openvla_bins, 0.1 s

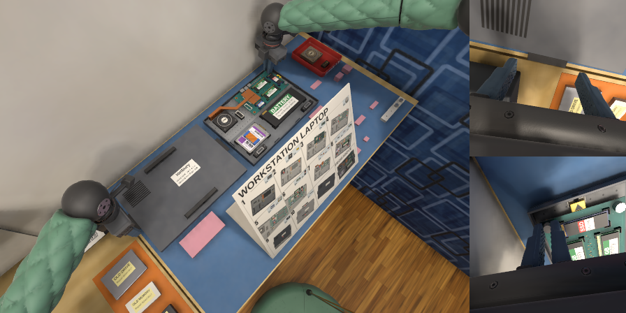R 126 -334 985, 2 42 91, 64 70 -33, 10. L -301 181 726, 2 42 91, 71 63 -31, 80. Base. Camera 793, -2 -42 -90

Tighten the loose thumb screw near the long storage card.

128 128 128 129 129 133 46 128 128 128 128 128 128 186 128 128 128
